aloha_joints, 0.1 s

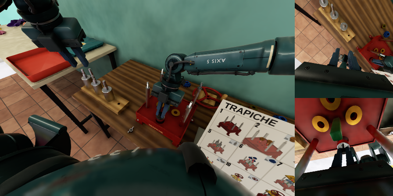R joints 106 3 -115 87 -50 69 -96, 367 60 158, -33 9 -94, -26 -97 0, 13. L joints 119 81 -82 128 -77 110 -112, 334 342 355, 25 8 -96, 34 -94 1, 27. Torso joints 328. Base. Head 19 47. Camera 104 27 535, 64 23 -74, 33 -94 0
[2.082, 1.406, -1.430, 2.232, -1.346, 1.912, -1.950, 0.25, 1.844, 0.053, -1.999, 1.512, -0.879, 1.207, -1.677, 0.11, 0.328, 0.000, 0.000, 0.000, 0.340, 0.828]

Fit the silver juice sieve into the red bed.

[2.082, 1.406, -1.430, 2.232, -1.346, 1.913, -1.950, 0.25, 1.842, 0.054, -2.001, 1.514, -0.882, 1.202, -1.675, 0.00, 0.328, 0.000, 0.000, 0.000, 0.340, 0.828]
